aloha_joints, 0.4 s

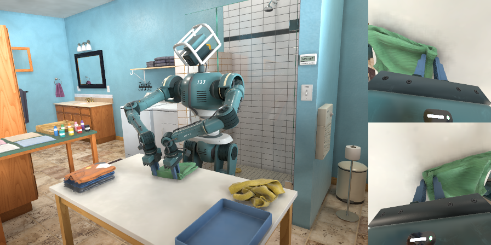R joints 72 17 -102 80 87 -77 -35, 411 -53 863, -24 -3 -97, -96 -15 24, 18. L joints 71 23 -102 89 86 -74 -15, 385 68 863, -24 -4 -97, 96 14 -24, 20. Torso joints 496. Base. Camera 1279 872 1382, -76 -62 -20, -63 78 -5
[1.237, 0.410, -1.786, 1.558, 1.500, -1.286, -0.261, 0.18, 1.250, 0.292, -1.784, 1.395, 1.521, -1.347, -0.605, 0.17, 0.496, 0.000, 0.000, 0.000]

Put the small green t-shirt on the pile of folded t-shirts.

[1.236, 0.413, -1.787, 1.573, 1.494, -1.285, -0.246, 0.16, 1.249, 0.302, -1.786, 1.418, 1.515, -1.345, -0.590, 0.16, 0.496, 0.000, 0.000, 0.000]
